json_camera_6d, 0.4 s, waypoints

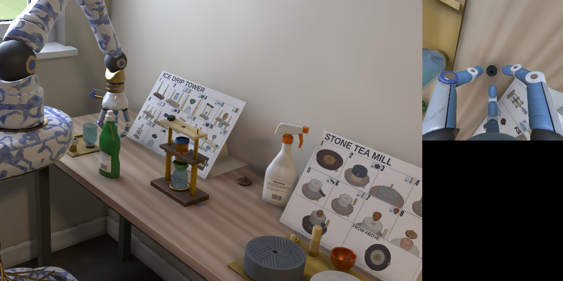R -334 -30 1891, -8 93 36, 80 -16 58, 41, tips 0 -28 146, 25 14 146, -25 15 146. Base. Camera 1441, 8 -92 -37
{"arm": {"position": [-0.334, -0.030, 1.891], "rotation": [-0.597, -0.337, 0.728, 0.798, -0.161, 0.581], "gripper": 0.041, "thumb": [0.000, -0.028, 0.146], "index": [0.025, 0.014, 0.146], "middle": [-0.025, 0.015, 0.146]}, "base": [0.000, 0.000, 0.000]}

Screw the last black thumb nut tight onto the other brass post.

{"arm": {"position": [-0.337, -0.012, 1.897], "rotation": [-0.594, -0.341, 0.729, 0.800, -0.160, 0.578], "gripper": 0.026, "thumb": [0.000, -0.023, 0.145], "index": [0.018, 0.011, 0.144], "middle": [-0.019, 0.011, 0.144]}, "base": [0.000, 0.000, 0.000]}
